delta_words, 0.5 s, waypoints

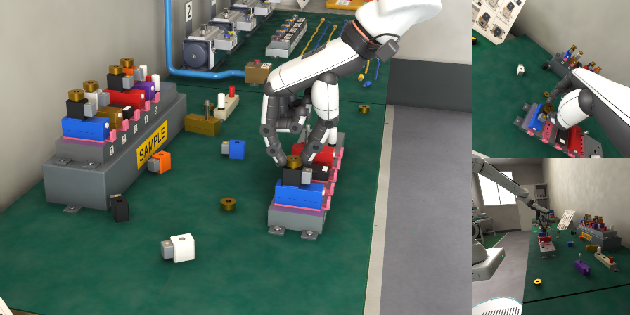R 98 400 889, -2 100 -1, -97 -2 24, 4, tips 9 50 175, 26 86 178, 10 63 100, -14 59 88, -31 58 79. Base. Camera 517, 1 41 91, 100 -2 0

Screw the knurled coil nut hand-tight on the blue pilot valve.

R right 1 away 1 tipaway 0 open 11t511492501i497507500m500500500r500500500l500500499 B500500500
